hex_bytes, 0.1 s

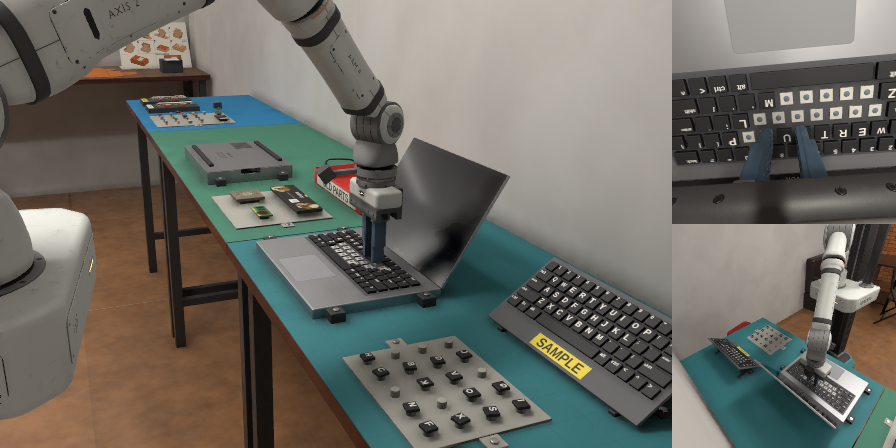R 68 421 1091, 0 100 -1, -37 1 93, 23. Base. Camera 1256, 0 32 95, 100 -1 0

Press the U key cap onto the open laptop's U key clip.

800800800800800800B8F800800800
